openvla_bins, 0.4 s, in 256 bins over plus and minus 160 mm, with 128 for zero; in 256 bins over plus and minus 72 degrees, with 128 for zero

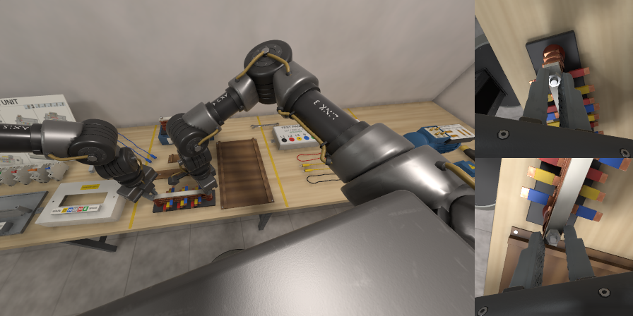R -117 118 602, 0 60 80, -63 -62 47, 22. L -316 138 585, 1 60 80, 36 -75 56, 12. Base. Camera 641, 0 -60 -80

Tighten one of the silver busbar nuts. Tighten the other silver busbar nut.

128 128 128 128 79 62 51 128 128 128 128 128 128 0 128 128 128
